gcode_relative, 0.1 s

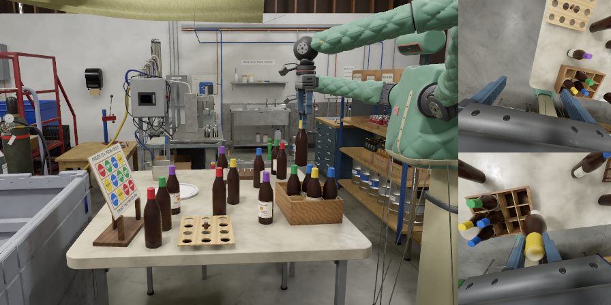R 591 -164 404, 0 0 -100, 12 -99 0, 33. L 727 417 546, 0 0 -100, 0 -100 0, 110. Base. Camera 1054 1752 667, -4 -98 -20, -100 4 -1

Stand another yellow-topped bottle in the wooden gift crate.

T1 G91 G1 X-8.4 Y26.0 Z0.2 A0.2 B-0.3 C0.7 S0.0
T2 G91 G1 X0.0 Y0.4 Z-0.1
